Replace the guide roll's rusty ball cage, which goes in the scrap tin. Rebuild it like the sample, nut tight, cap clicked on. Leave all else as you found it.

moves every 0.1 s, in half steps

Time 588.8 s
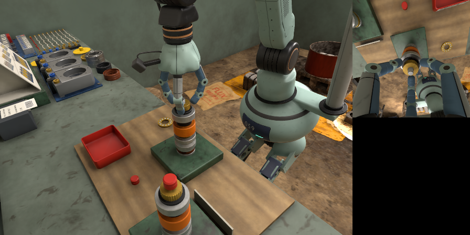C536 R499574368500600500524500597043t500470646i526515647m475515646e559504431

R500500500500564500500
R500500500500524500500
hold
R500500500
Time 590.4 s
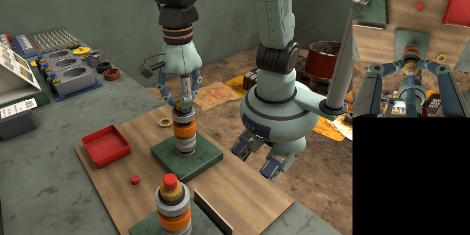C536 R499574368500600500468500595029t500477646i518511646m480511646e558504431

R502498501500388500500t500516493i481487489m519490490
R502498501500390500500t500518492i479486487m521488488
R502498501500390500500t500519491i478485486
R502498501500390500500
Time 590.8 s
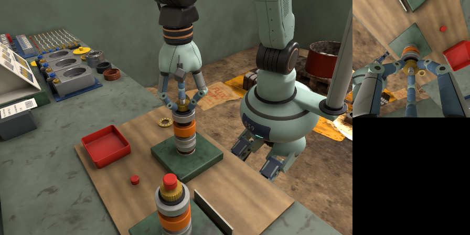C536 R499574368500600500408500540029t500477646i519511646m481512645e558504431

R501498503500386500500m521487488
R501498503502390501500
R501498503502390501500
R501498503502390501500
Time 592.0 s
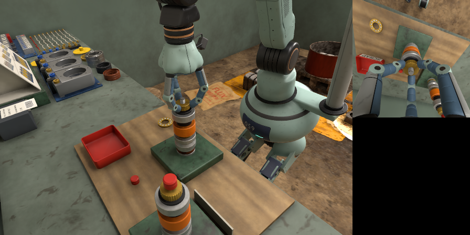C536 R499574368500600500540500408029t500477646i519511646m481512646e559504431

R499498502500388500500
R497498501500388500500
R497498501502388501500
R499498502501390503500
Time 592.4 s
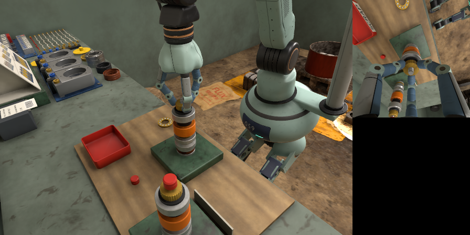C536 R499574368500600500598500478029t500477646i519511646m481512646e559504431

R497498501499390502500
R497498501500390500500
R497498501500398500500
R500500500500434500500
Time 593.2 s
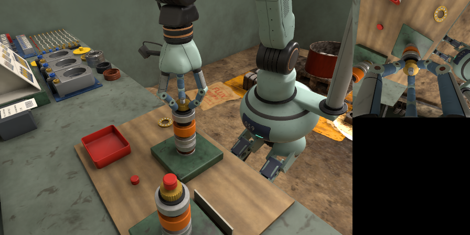C536 R499574368500600500584500554029t500477646i518511646m481512646e559504431

R500498500500536500500t500505499i494496498m506496498
R500500500500566500500t500499500i500501500m499500500
R497500501500594500500t500497500i502502500m497501500
R497500501500608500500t500495500i504503500m495502500
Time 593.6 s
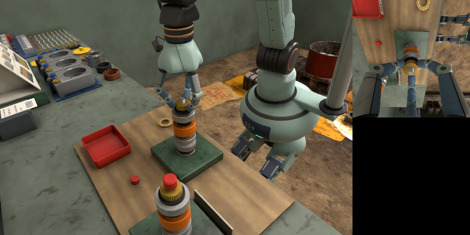C536 R499574368500600500600500501034t500475646i521512646m478514646e559504431

R500500500500608500500
R500500500498608499500t500498500
R500500500498610499500i503502500
R500500500500608500500t500499500m499500500
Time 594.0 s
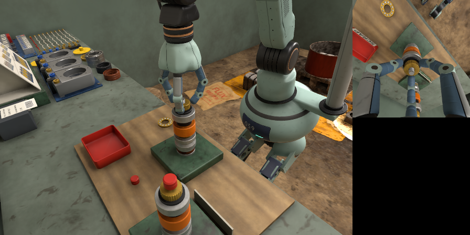C536 R499574368500600499577500436041t500472646i524514647m475514646e559504431

R501500498500608500500i502501500
R500500500500608500500m499501500
R500500500498608499500t500499500
R500500500498610499500
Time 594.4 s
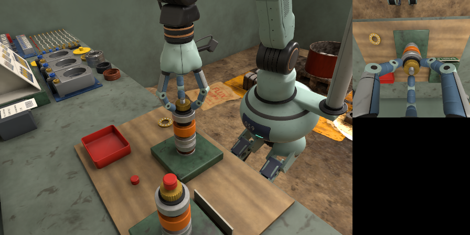C536 R499574368499600500507500400043t500470646i526515647m474515646e559504431

R500500500498610499500
R500500500500608500500
R500500500500610500500
R500500500498610499500
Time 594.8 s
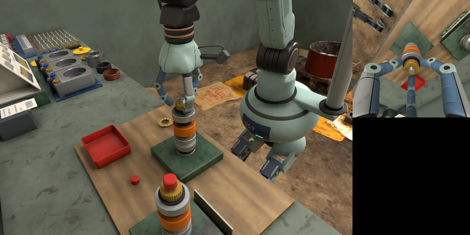C536 R499574368499600501425500434044t500470646i526515647m474515646e559504431

R500500500498606499500
R500500500498608499500
R500500500498608499500
R500500500500608500500
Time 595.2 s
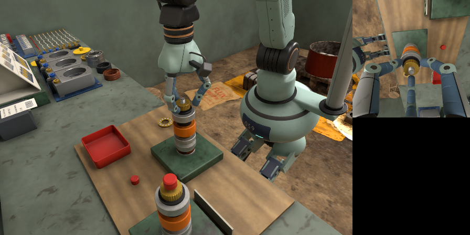C536 R499574368500600500400500499044t500470646i526515647m474515646e559504431

R500500500500610500500
R500500500498610499500
R499500502498608499500
R499500502500608500500
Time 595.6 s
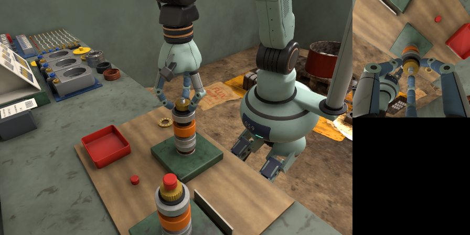C536 R499574368500600500439500579044t500470646i526515647m474515646e559504431

R500500500500608500500
R501500498498606499500
R500500500498610499500
R500500500500610500500
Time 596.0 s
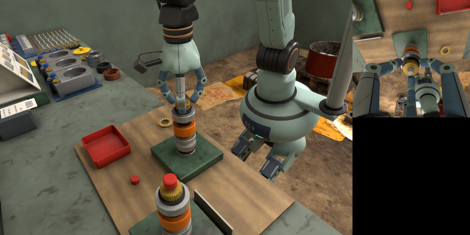C536 R499574368500600500515500599044t500470646i526515647m474515646e559504431

R500500500500602500500
R500500500500562500500
hold
R500500500500504500500
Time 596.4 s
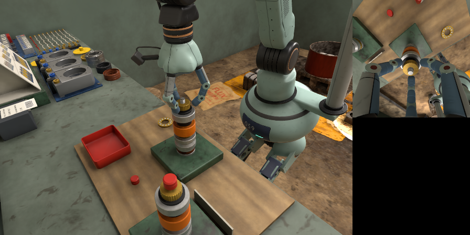C536 R499574368500600500551500586044t500470646i526515647m474515646e559504431

hold
hold
R500500500500494500500t500505500i496497500m503498500
R500500500500486500500
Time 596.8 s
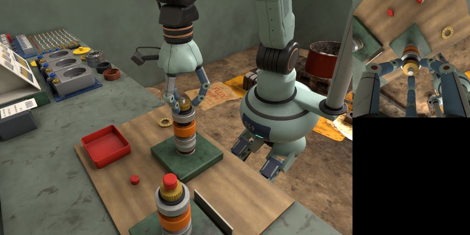C536 R499574368500600500550500587043t500471646i525515647m475515646e559504431

R500500500500482500500
R500500500500480500500t500505500i496498500m503498500
R500500500500480500500t500505500i496498500m503498500
R500500500500478500500t500499500i496498500m503498500
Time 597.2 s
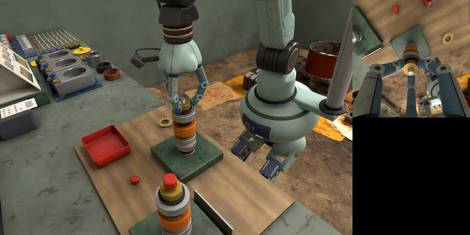C536 R499574368500600500537500593033t500476647i520512647m478513646e559504431

R502500501500466500500t500499500i496497500m499500501
R502500501500448500500t500508497i492495496m508496497
R500500500500422500500t500517493i484490491m516491492
R501500498500400500500t500515495i488491493m514492494
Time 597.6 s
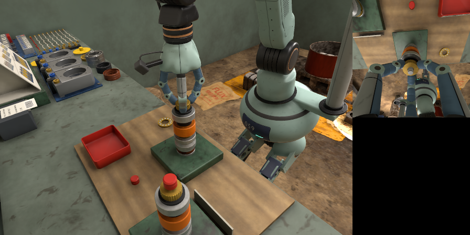C536 R499574368500600500489500599030t500476647i518512646m480512646e559504431

R500498500502392501500t500515494i487489492m514492493
R502498501502388501500t500516493i484487490m516490491
R502500501500390500500t500518492i482486489m518489490
R499498502500390500500t500520491i479485487m520487489
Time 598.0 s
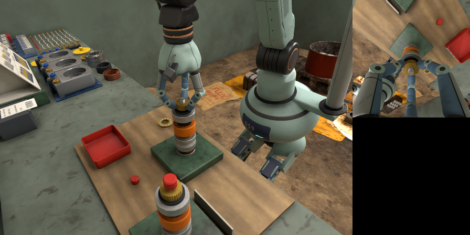C536 R499574368500600500426500567029t500477646i518512646m480512646e559504431

R499498502502388501500i478484486m521486488
R502498501502386501500t500520490
R501498503500386500500m520487488
R499498502500388500500
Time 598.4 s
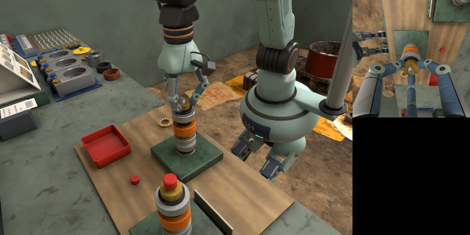C536 R499574368500600500402500479029t500477646i519512646m481512646e559504431

R499498502502390501500
R499498502502388501500
R499498502502390501500
R499498502500390500500t500520491i478483485m519486488
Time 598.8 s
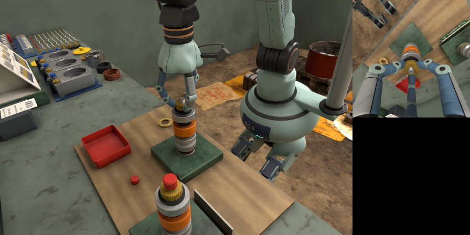C536 R499574368500600500449500414029t500477646i519512646m481512646e559504431

R499498502500388500500
R499498502501388503500
R499498502501388503500
R499498502500388500500
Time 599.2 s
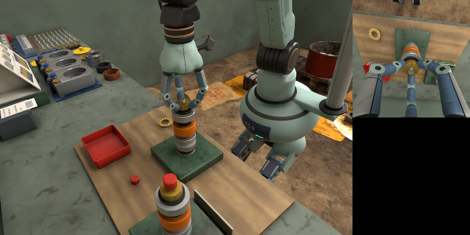C536 R499574368500600500530500405029t500477646i518512646m481512646e559504431

R499498502500388500500
R499498502502388501500
R497498501502390501500
R497498501500388500500
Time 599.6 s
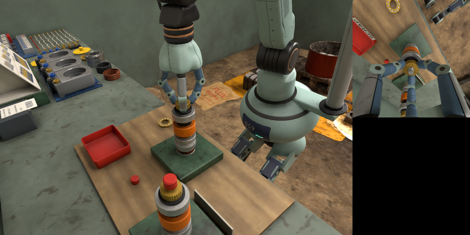C536 R499574368500600500591500459029t500477646i518512646m480512646e559504431

R497498501499390502500
R497498501499390502500
R497498501500388500500
R498498499500394500500i479482486m520485489
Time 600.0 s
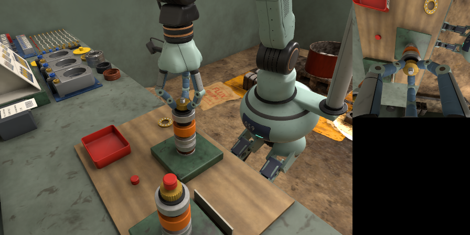C536 R499574368500600500592500538029t500477646i518512646m480512646e559504431

R500498500500436500500
R500498500500476500500
hold
hold
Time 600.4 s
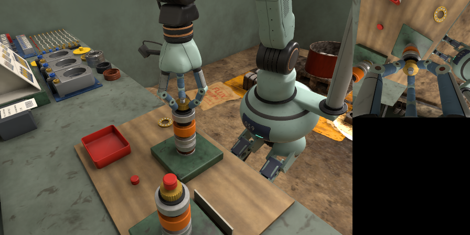C536 R499574368501600500583500556029t500477646i518511646m480511646e559504431

R498500499500516500500t500515493i484487490m515489492
R498500499500536500500t500505498i494495497m505496498
R500498500500566500500t500499500i501501500m499500500
R498500499500594500500t500497500i502502500m497501500
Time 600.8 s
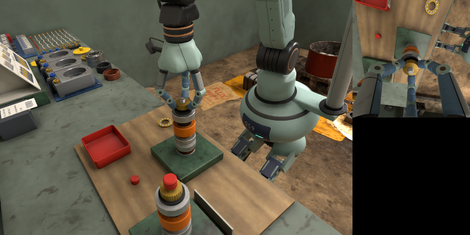C536 R499573368500600500595500532031t500476647i519512646m480512646e559504431

R498500499500608500500t500495500i504502500m495502500
R500500500500608500500t500494500i505503500m495502500
R500500500500610500500t500496500i506503500m495502500
R500500500500610500500t500499500i503502500m498501500
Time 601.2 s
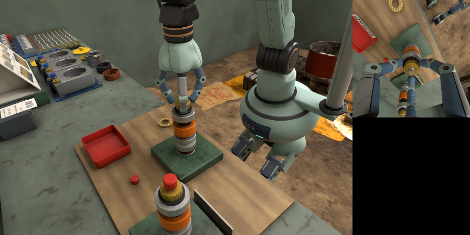C536 R499573368500600500583500445044t500470647i525515646m474515646e559504431

R500500500500610500500i501500500
R500500500498610499500m501500500
R500500500498610499500
R500500500500608500500
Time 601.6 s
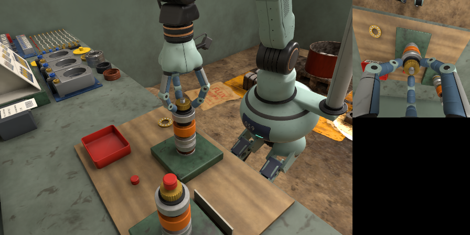C536 R499573368500600500526500404044t500470647i526515646m474515646e559504431

R500500500500608500500
R500500500500610500500
R500500500498606499500
R500500500498610499500
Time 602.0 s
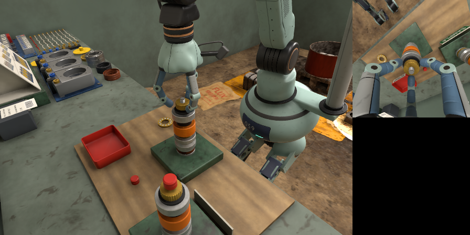C536 R499573368500600500441500420043t500470647i526515646m474515646e559504431

R499500502500610500500
R500500500500610500500
R500500500498608499500
R500500500498608499500
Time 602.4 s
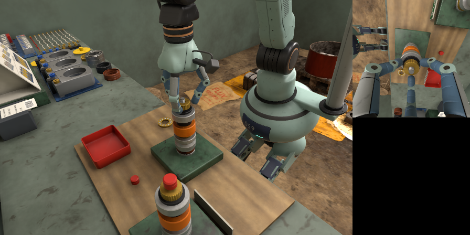C536 R499573368500600500402500479043t500470647i526515646m474515646e559504431

R500500500500608500500
R500500500500608500500
R500500500498608499500
R500500500498608499500
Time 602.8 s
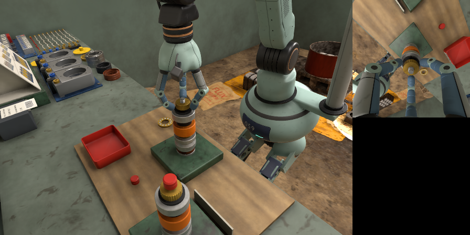C536 R499573368500600500417500556043t500470647i526515646m474515646e558504431

R500500500500610500500
R500500500500610500500
R500500500500608500500
R500500500500606500500
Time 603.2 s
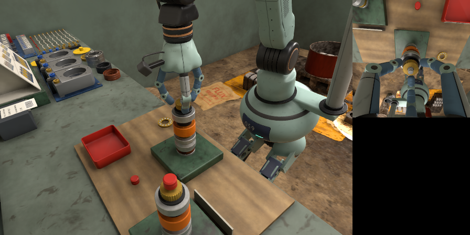C536 R499573368501600500484500599043t500470647i526515646m474515646e558504431

R500500500500610500500
R500500500498600499500
R500500500500566500500
R500500500500524500500
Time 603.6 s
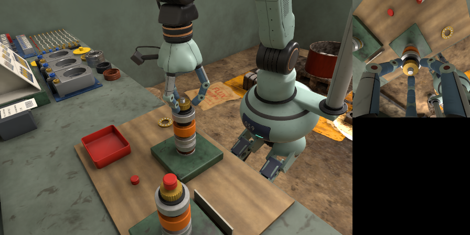C536 R499573368501600500551500586043t500470647i526515646m474515646e558504431

hold
hold
R500500500500494500500t500505500i496498500m504498500
R500500500500488500500
